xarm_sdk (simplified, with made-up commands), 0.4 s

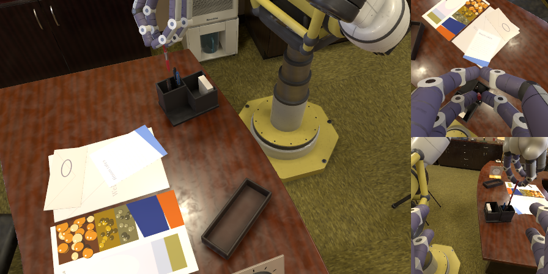R 395 -216 340, 19 89 -41, 98 -17 9, 202, tips 29 -117 235, 29 116 235, -29 116 235, -29 -116 235. L 665 66 308, 44 23 -87, 47 -88 0, 0, tips 29 12 234, 29 -11 234, -29 -16 235, -29 16 235. Camera 996 908 1025, -29 -52 -80, -84 53 -5
right.set_servo_cartesian([395.5, -215.8, 339.9, 167.3, -65.2, 91.8])
right.set_gripper_position(850)
right.move_thumb(29.5, -116.6, 234.6)
right.move_index(29.5, 116.4, 234.7)
right.move_middle(-29.5, 116.4, 234.7)
right.move_ring(-29.5, -116.4, 234.7)
left.set_servo_cartesian([664.7, 66.1, 308.3, -179.9, -29.8, 28.0])
left.set_gripper_position(0)
left.move_thumb(29.5, 11.6, 234.2)
left.move_index(29.5, -11.3, 234.2)
left.move_middle(-29.5, -15.8, 235.3)
left.move_ring(-29.5, 15.7, 235.5)

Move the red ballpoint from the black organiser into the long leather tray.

right.set_servo_cartesian([395.6, -215.9, 339.9, 167.3, -65.2, 91.8])
right.move_index(29.5, 116.3, 234.7)
left.set_servo_cartesian([670.4, 123.4, 307.8, -180.2, -27.0, 27.6])
left.set_gripper_position(2)
left.move_thumb(29.5, 10.3, 233.8)
left.move_index(29.5, -9.0, 233.2)
left.move_middle(-29.5, -9.3, 233.0)
left.move_ring(-29.5, 9.8, 233.4)
